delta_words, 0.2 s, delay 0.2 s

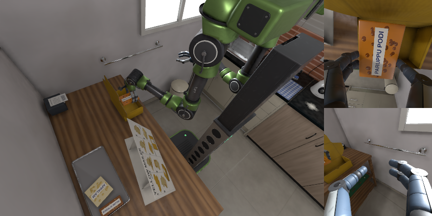R 213 708 995, -90 31 30, 31 0 95, 50, tips 0 -34 145, 12 33 147, -12 33 146. L -134 835 673, -2 100 -8, -58 5 81, 80, tips 0 49 145, 12 -48 146, -12 -49 147. Base. Camera 1834, 9 81 58, 99 -11 0

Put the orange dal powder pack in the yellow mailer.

R right 0t500500500i500500500m500500500 L left 34 down 39 away 31 tipaway 2 tipleft 3 close 15t500488500i500514499m500506500 B500500500
